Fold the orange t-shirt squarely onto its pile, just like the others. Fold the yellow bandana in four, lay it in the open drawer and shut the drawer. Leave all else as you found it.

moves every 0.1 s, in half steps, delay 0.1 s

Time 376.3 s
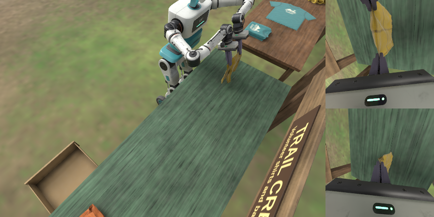C559 R629732484535589470433545559003e550690457 L654732513534589470433546559003e670674598

R497500499 B494500470
L499500498 B493500465
B491500459
B490501453
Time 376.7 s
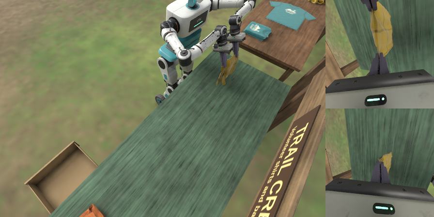C559 R615732478531589467440546566003e534691460 L644732504531589466440546566003e668674587

B489501447
R500500500501502502500 B488501442
R497500499 B488501438
B487501433
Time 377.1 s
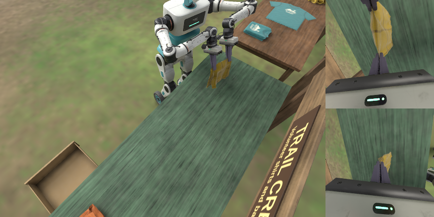C559 R592732472524589462453545576003e510690468 L625732492524589461452546575003e664674569

L500500500 B486501429
B485501426
L498500501 B484501424
B484501422
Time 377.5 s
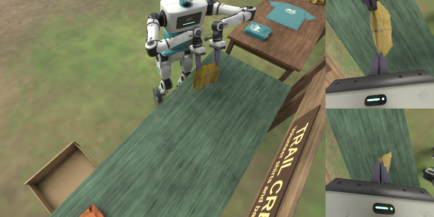C559 R562732469515589458471545585003e480690484 L598732482515589457471546584003e654674548

B484501420
B483501418
B483501417
B483501418
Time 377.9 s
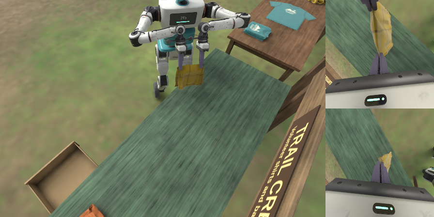C559 R528732475504589455493545589003e453690510 L567732478504589455493546589003e637674528

B483501418
B484501419
B484502421
B484502423
